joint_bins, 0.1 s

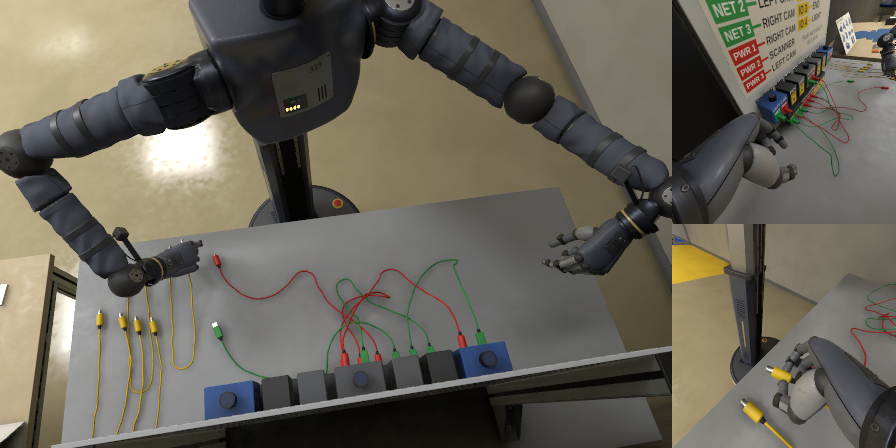R joints -55 70 12 106 107 -71 -87, 138 -387 46, -42 2 -91, 6 100 0, 4, tips 18 34 106, 18 59 108, 7 45 63, -10 42 56, -22 42 51. L joints 72 33 -39 38 94 -102 -46, 615 303 296, -39 -25 -88, -53 85 0, 16, tips 15 -25 125, 15 -69 125, 6 -43 74, -10 -40 66, -21 -39 60. Torso joints 852. Base. Camera 671 -230 1108, -36 20 -91, 47 88 1

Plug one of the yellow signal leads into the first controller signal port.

157 131 105 131 123 124 137 0 128 128 128 128 128 128 128 128 128 128 128 128 128 128 128 128 128 128 127 128 128 127 42 128 128 128 128 128 128 128 128 128 128 128 128 128 128 128 128 128 128 128
